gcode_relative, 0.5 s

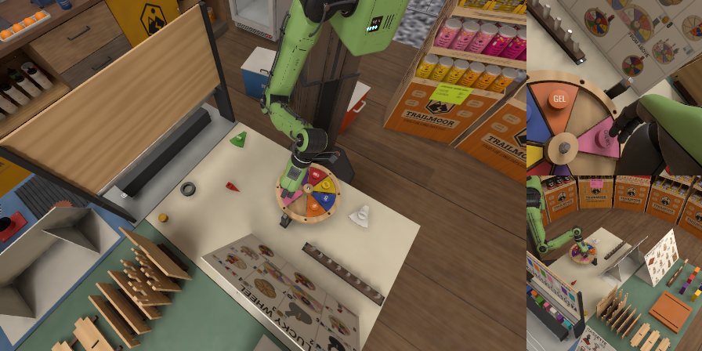R 379 -304 91, -31 5 -95, 69 -68 -26, 53, tips 14 13 124, 24 81 125, 7 81 125, -10 40 66. Base. Camera 714 -437 849, -46 5 -89, 22 97 -6

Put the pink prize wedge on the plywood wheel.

G91 G1 X-2.4 Y4.3 Z-5.5 A1.2 B2.8 C-4.8 S53.0
